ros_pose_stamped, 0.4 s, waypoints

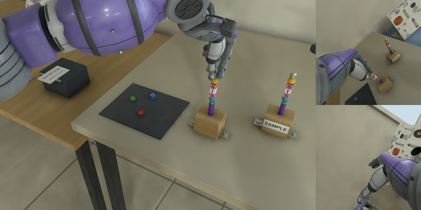R 487 -339 334, 78 61 12, 62 -78 -10, 96, tips 15 -12 123, 21 106 124, 4 106 125, -13 107 122. L 638 -163 167, 2 -1 -100, -93 38 -2, 0, tips 10 -38 125, 22 -48 125, 6 -45 75, -10 -41 66. Camera 130 -214 500, 72 26 -64, 32 -95 -3
right_pose: {position: {x: 0.4871, y: -0.3387, z: 0.3344}, orientation: {x: -0.637, y: -0.186, z: -0.694, w: 0.278}}
right_gripper: {position: 0.0960}
right_thumb: {thumb_x: 0.0150, thumb_y: -0.0120, thumb_z: 0.1231}
right_index: {index_x: 0.0211, index_y: 0.1057, index_z: 0.1242}
right_middle: {middle_x: 0.0040, middle_y: 0.1062, middle_z: 0.1253}
right_ring: {ring_x: -0.0125, ring_y: 0.1067, ring_z: 0.1216}
left_pose: {position: {x: 0.6375, y: -0.1633, z: 0.1674}, orientation: {x: -0.558, y: 0.830, z: -0.011, w: 0.006}}
left_gripper: {position: 0.0000}
left_thumb: {thumb_x: 0.0104, thumb_y: -0.0377, thumb_z: 0.1250}
left_index: {index_x: 0.0223, index_y: -0.0481, index_z: 0.1250}
left_middle: {middle_x: 0.0064, middle_y: -0.0451, middle_z: 0.0747}
left_ring: {ring_x: -0.0098, ring_y: -0.0410, ring_z: 0.0661}

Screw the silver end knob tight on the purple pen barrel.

right_pose: {position: {x: 0.4880, y: -0.3384, z: 0.3340}, orientation: {x: -0.638, y: -0.186, z: -0.694, w: 0.278}}
left_pose: {position: {x: 0.6396, y: -0.1622, z: 0.1669}, orientation: {x: -0.559, y: 0.829, z: -0.012, w: 0.007}}
left_gripper: {position: 0.0041}
left_thumb: {thumb_x: 0.0072, thumb_y: -0.0311, thumb_z: 0.1245}
left_index: {index_x: 0.0236, index_y: -0.0591, index_z: 0.1263}
left_middle: {middle_x: 0.0064, middle_y: -0.0452, middle_z: 0.0747}
left_ring: {ring_x: -0.0097, ring_y: -0.0410, ring_z: 0.0654}
